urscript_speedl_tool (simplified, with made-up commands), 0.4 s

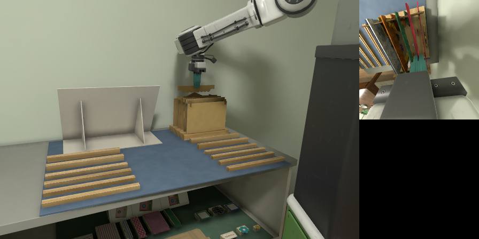R 95 176 1344, 0 100 0, -42 0 91, 1. Base. Camera 427, 1 26 97, 100 -3 0

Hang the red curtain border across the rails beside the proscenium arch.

speedl(in_tool([0.000, 0.002, 0.023, 0.01, 0.00, -0.01]), a=5)
rq_move(255)
set_base([0.000, 0.000, 0.000])
